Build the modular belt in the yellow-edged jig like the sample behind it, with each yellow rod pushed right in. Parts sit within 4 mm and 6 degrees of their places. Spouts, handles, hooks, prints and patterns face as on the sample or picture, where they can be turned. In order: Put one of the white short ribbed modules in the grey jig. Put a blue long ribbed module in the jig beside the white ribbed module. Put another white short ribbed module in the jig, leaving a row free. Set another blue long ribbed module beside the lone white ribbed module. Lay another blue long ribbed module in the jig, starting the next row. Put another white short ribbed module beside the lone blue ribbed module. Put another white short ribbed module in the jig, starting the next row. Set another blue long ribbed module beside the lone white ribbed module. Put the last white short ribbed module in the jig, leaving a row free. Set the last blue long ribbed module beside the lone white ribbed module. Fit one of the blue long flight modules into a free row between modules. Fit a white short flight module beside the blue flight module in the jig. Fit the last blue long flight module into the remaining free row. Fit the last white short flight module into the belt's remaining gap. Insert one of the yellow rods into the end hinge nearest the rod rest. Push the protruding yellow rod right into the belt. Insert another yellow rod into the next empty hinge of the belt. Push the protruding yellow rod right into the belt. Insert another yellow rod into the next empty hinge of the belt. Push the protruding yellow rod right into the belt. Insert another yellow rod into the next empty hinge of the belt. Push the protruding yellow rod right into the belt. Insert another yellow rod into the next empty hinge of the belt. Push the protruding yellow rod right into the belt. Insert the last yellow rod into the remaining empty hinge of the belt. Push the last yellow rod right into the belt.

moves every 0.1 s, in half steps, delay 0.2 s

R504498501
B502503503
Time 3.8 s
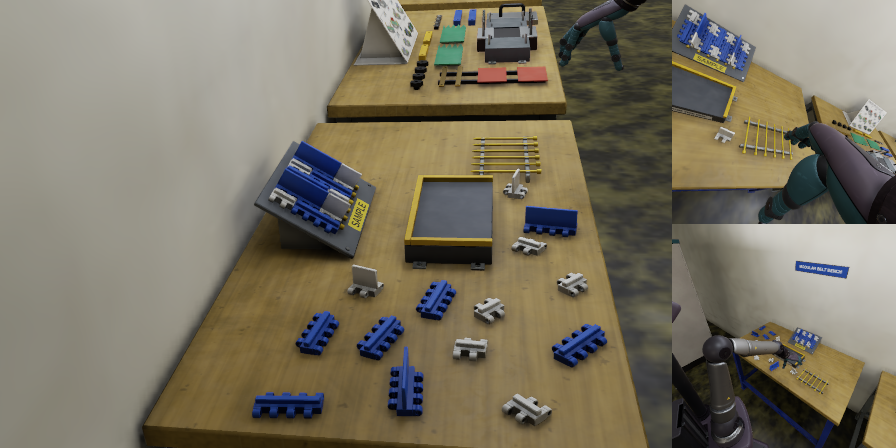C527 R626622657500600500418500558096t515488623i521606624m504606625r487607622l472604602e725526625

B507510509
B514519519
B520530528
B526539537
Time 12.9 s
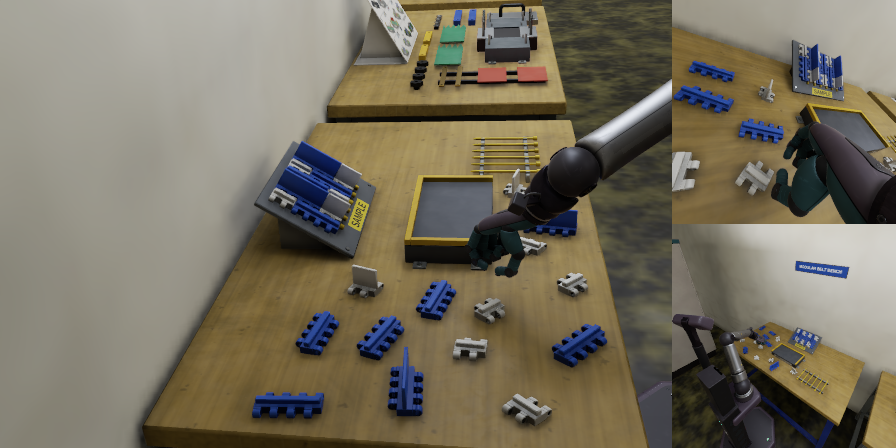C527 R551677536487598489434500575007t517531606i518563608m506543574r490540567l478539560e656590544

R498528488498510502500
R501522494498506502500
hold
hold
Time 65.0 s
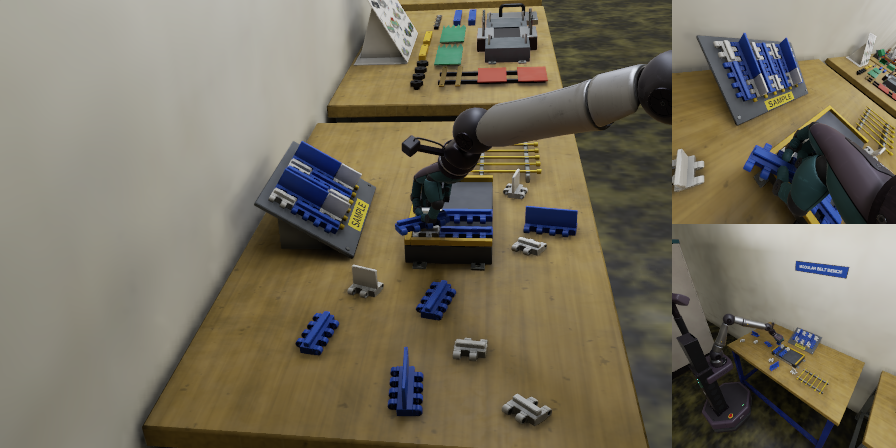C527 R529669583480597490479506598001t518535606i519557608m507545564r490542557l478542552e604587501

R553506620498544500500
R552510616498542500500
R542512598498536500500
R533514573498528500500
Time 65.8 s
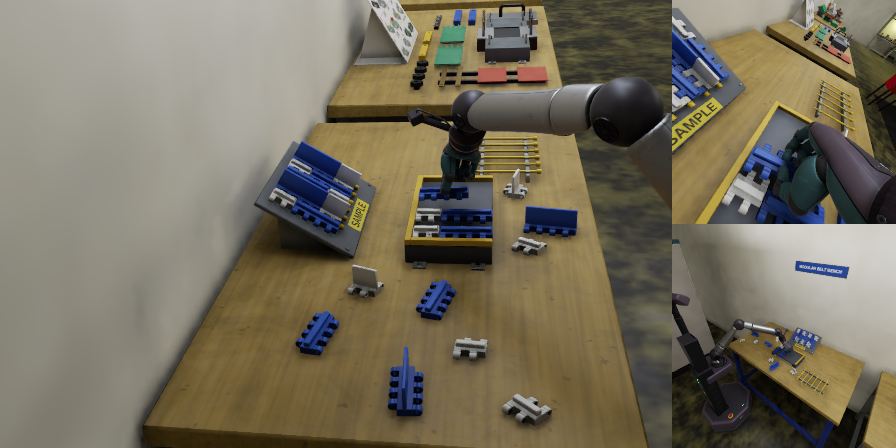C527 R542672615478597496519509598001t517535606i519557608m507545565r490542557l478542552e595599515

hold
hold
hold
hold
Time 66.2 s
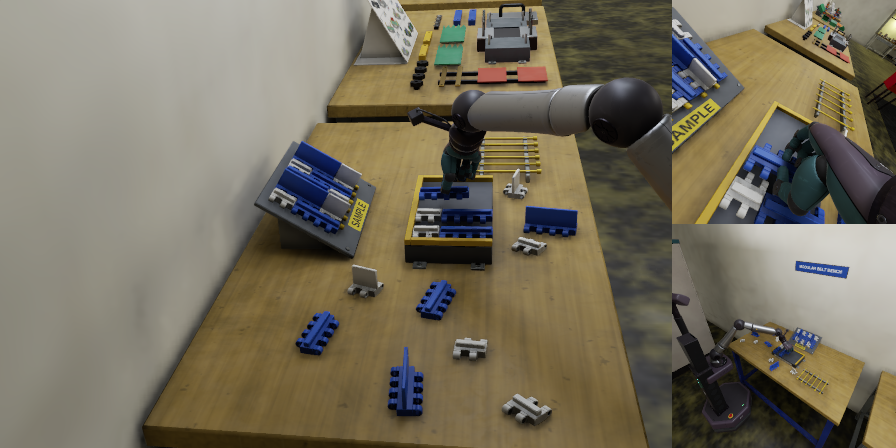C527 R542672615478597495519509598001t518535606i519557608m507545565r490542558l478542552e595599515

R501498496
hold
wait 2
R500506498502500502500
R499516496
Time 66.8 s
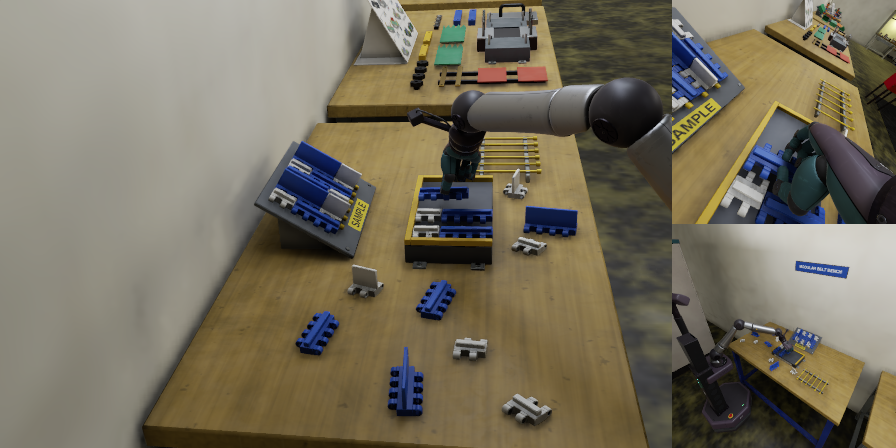C527 R542672615478597496519509598001t518535606i519557608m507545565r490542558l478542552e595599515

R499522496501500504500
R500522498
R500518500
R502518498
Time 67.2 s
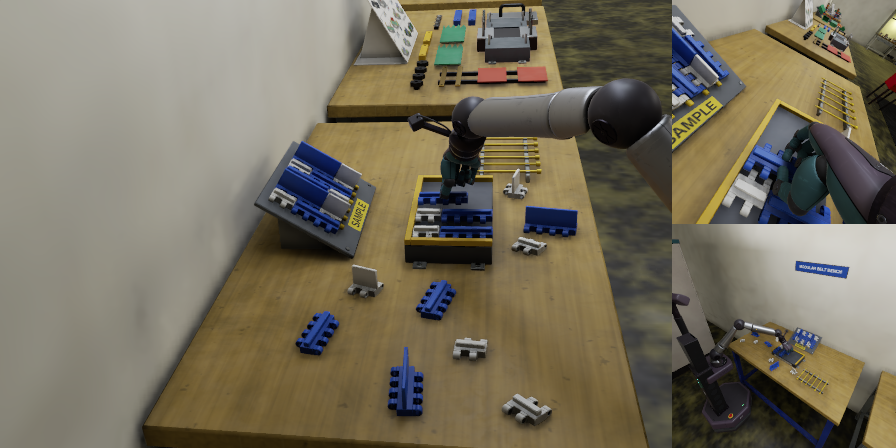C527 R542676615476597496519508598001t518535606i519557608m507545565r490542558l478542552e594599515

R502514496
R503510494
hold
R502500496
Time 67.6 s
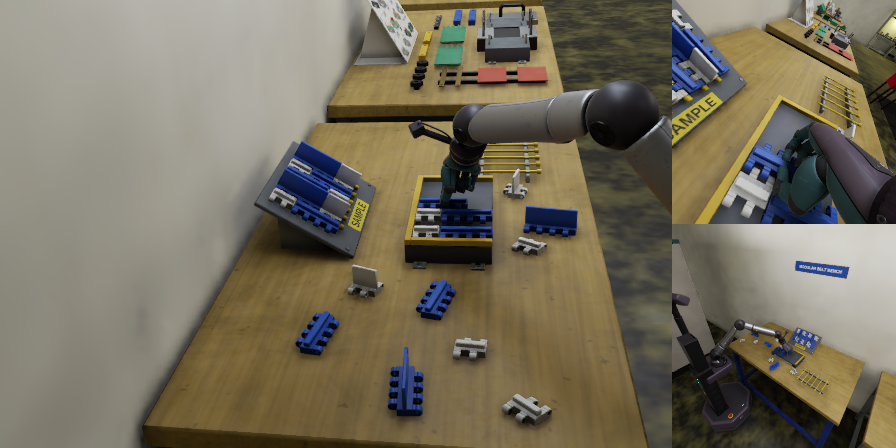C527 R542679614476597496519509598001t518535606i519557608m507545565r490542558l478542552e594600515

hold
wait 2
Rt500502499i500498499
Rt499500500i500499500
R500496498t500498500i500502500
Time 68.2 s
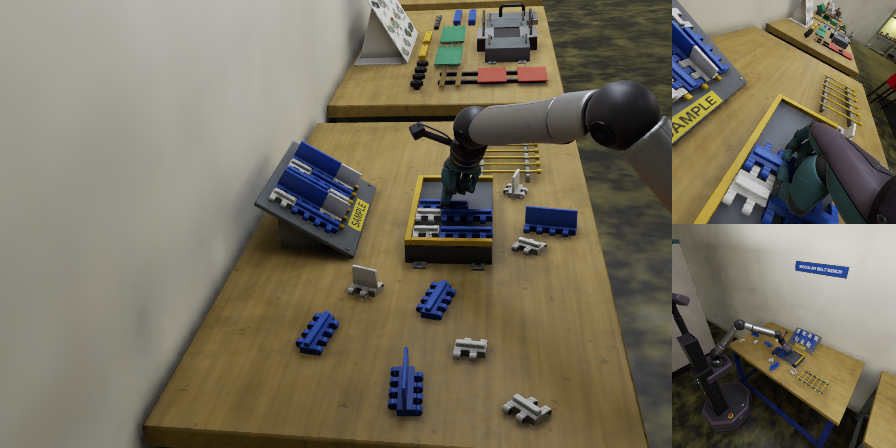C527 R542679614476597496519508598001t518535606i519557608m507545565r490542558l478542552e594600515

Rt500495501i500504500
hold
Rt500498500i499504500m500499502r500499502l500499501
Rm500499505r500498503
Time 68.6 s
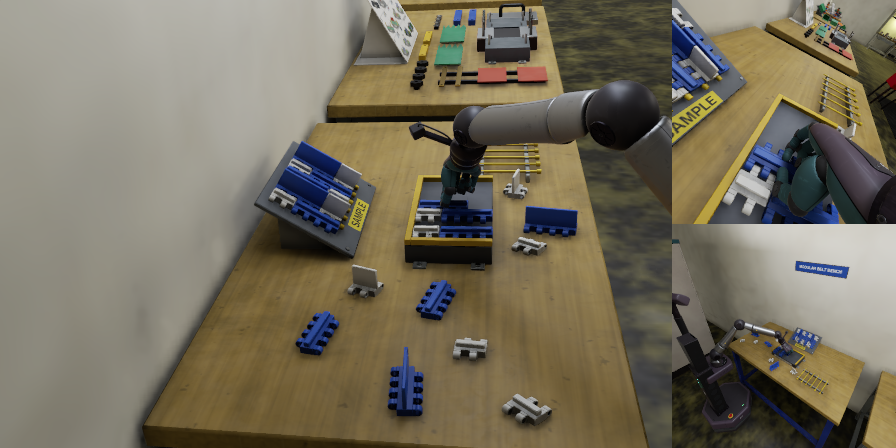C527 R542679614476597496519508598006t518532607i519560608m507545565r490542558l478542552e594600515

Rm500499507r500498504l501497503
Rr500498504l501498503
Rm499500504l501498503
R502490498r500500502l500500502
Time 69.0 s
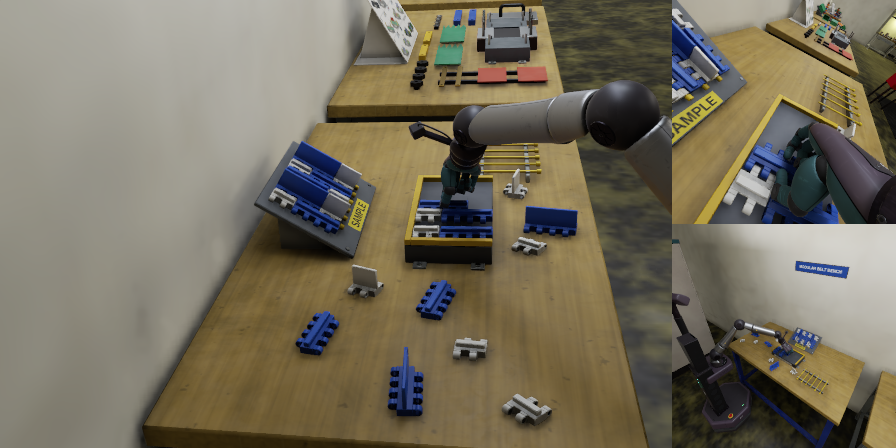C527 R542679614476597496519508598008t518531607i518563608m507544571r490540561l479539554e594600515

R503478494500502500500m500500502r500500502l500500502
R504470472500504500500r500500502
R504474436500510498500m500500501r500500502l500500502
R507480402502514498500
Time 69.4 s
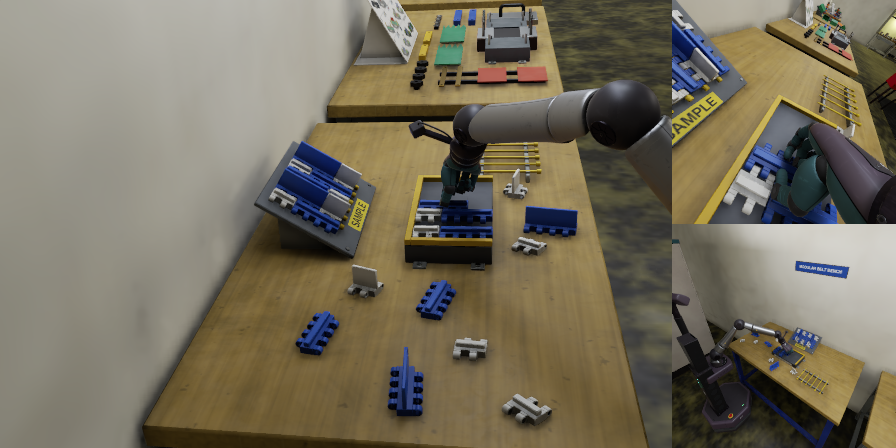C527 R542677614476597496519508598008t518531607i518563608m506543573r490540564l479539557e594599513

R507486380502518498500r500501501
R510490372502518498500
R511494370502518498500
R511496370500520498500
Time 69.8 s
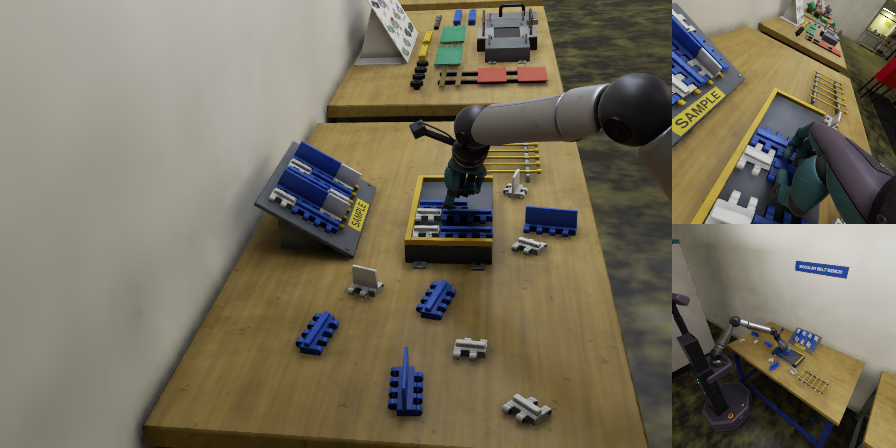C527 R543673597476597500528507596008t518531607i518563608m506543574r490540566l478538559e595591497

R509498370500520498500
R509498370500520498500
R509500368500518498500
R511500368500518498500
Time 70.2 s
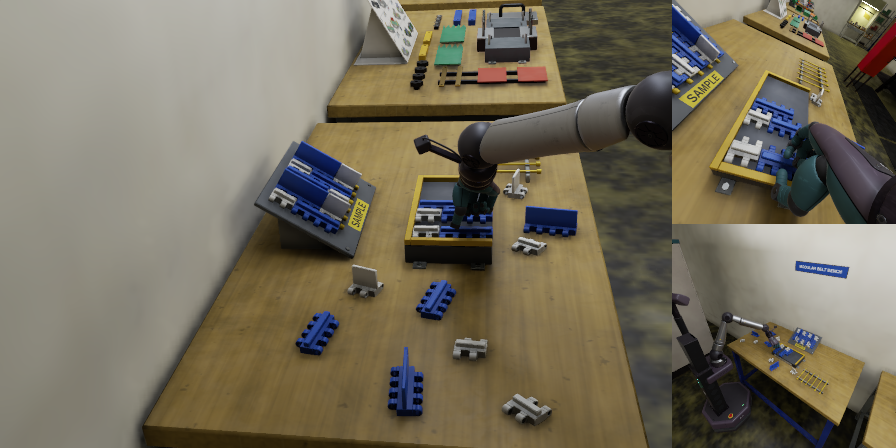C527 R544673574477597503539506592008t518531607i518563608m506543574r490540566l478539559e599587479

R509500370500520498500
R508500372502520498500e536488438
R508500372500520498500
R508500372500518498500
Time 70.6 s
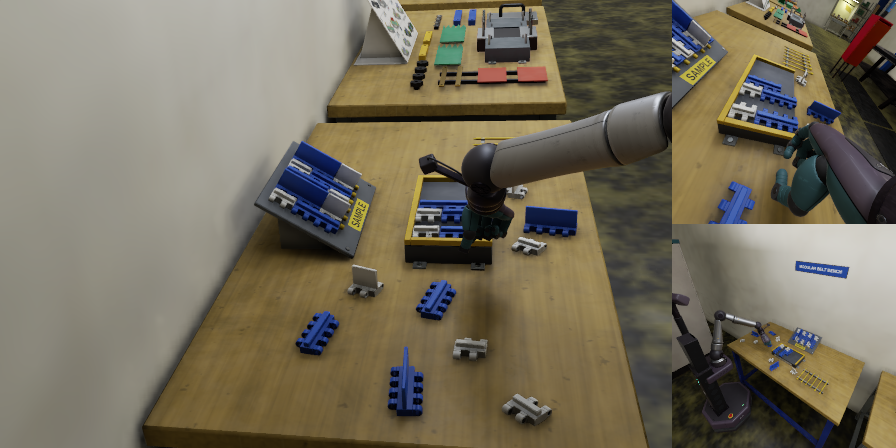C527 R546673551478597507549505587008t518531607i518563608m506543574r490540566l478539559e605584465

R509500370500518498500
R509500370501518496500
R509498370501520496500
R508500372500520498500
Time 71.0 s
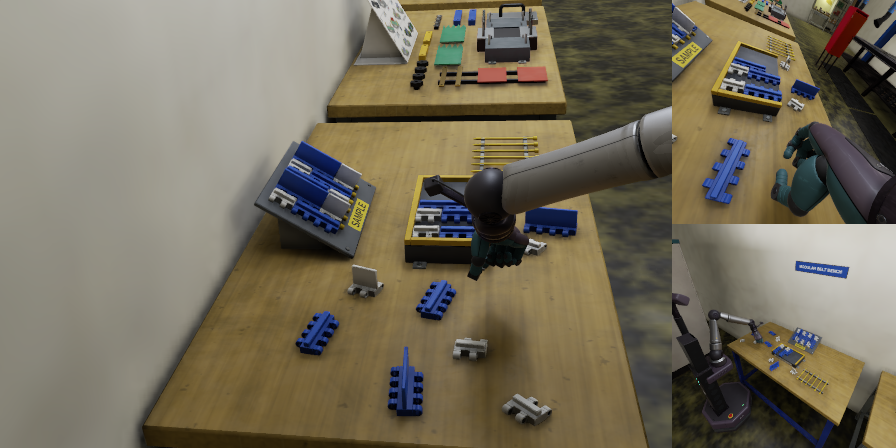C527 R547673528480597511559504581008t518531607i518563608m506543574r490540566l478539559e612583457

R508500372500520498500
R508500372498518498500
R509502370498518498500
R509508370498518498500
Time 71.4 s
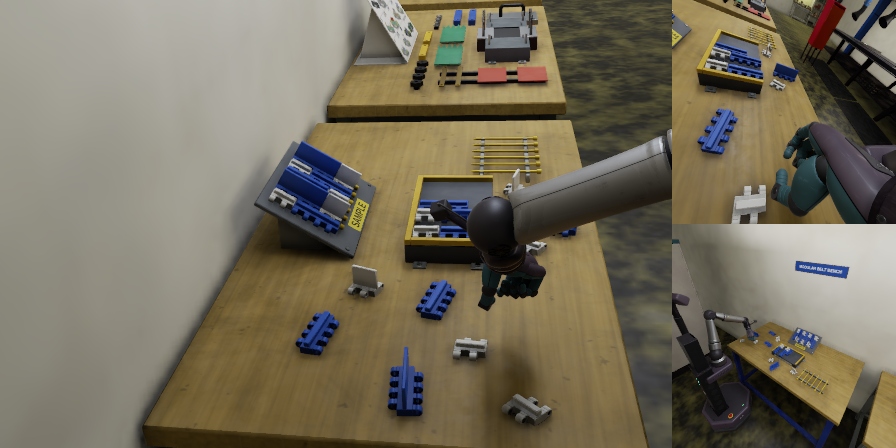C527 R549673506482597514568502573008t518531607i518563608m506543574r490540566l478539559e616584449

R508514372500520498500
R508522378500518498500
R507530384500518498500
R506536406498514498500
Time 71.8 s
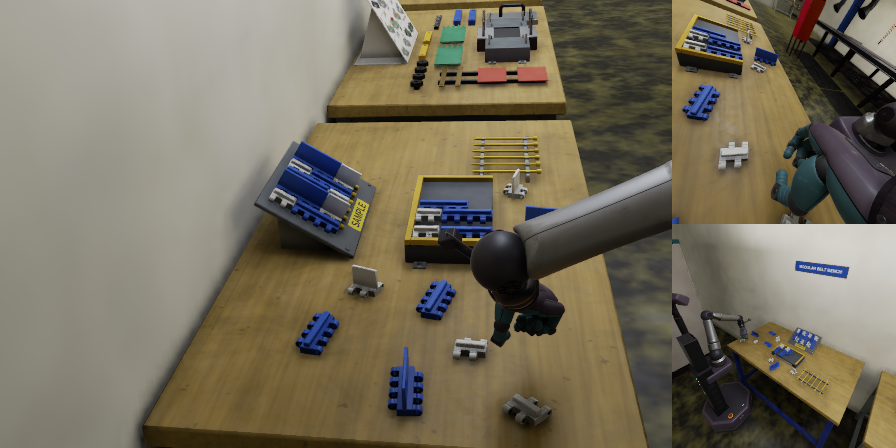C527 R551675483485598516576501565008t518531607i518563608m506543574r490540566l478539559e617587441

R504538436498510498500
R504530466
hold
hold
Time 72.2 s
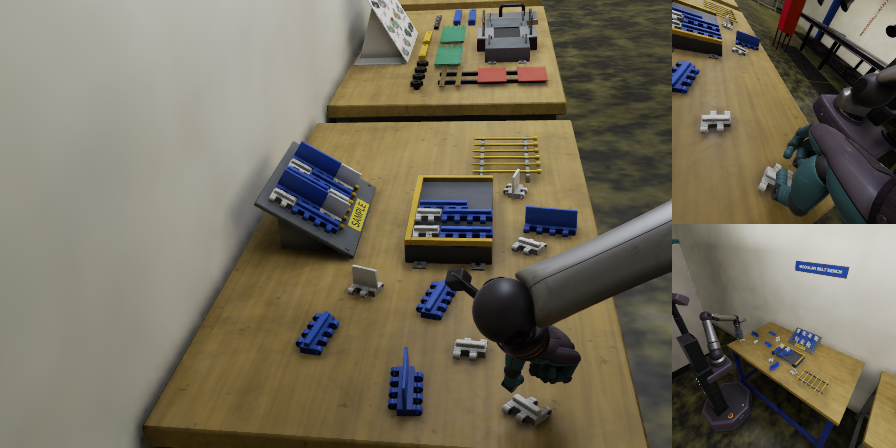C527 R551681467488598518581500558008t518531607i518563608m506543574r490540566l478539559e615592435

hold
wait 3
R501500504
hold
hold
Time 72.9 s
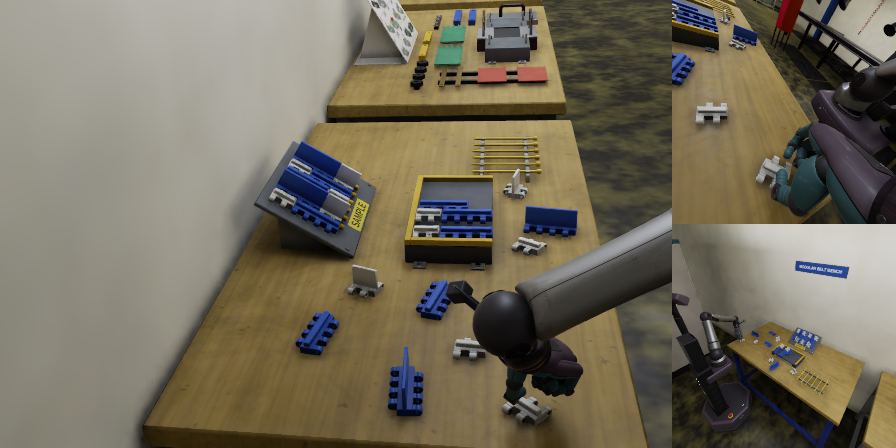C527 R552682466488598517581500558008t518531607i518563608m506543574r490540566l478539559e615592435

hold
R504510501
R504522501
R504532501
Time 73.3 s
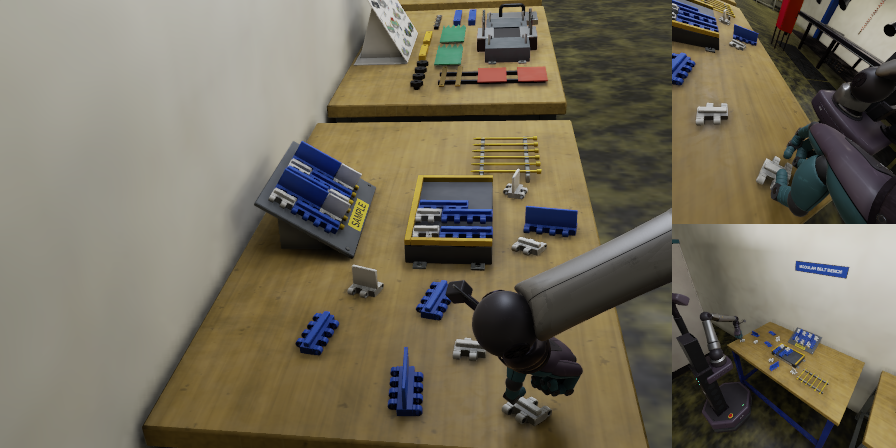C527 R552683467488598517581500558008t518531607i518563608m506543574r490540566l478539559e614592435

R502532502
R502524502
R502516502
R502508500
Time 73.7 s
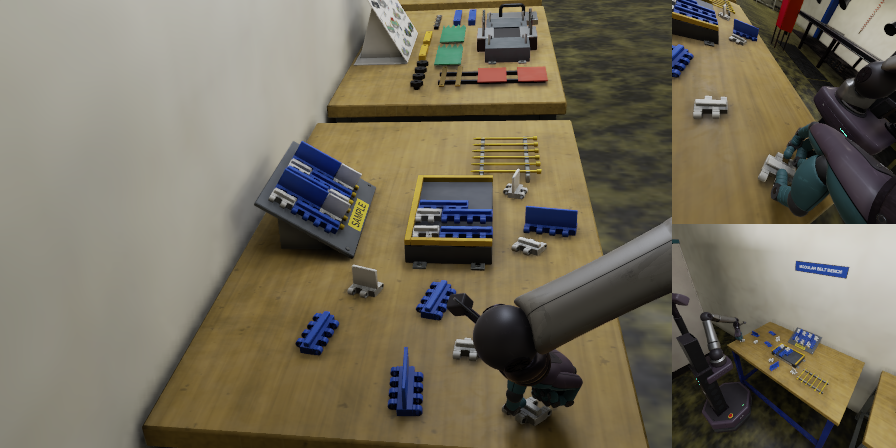C527 R552688467488598517581500558008t518531607i518563608m506543574r490540566l478539559e613594433

hold
hold
Rt500505500i501495500
hold
Ri501495500
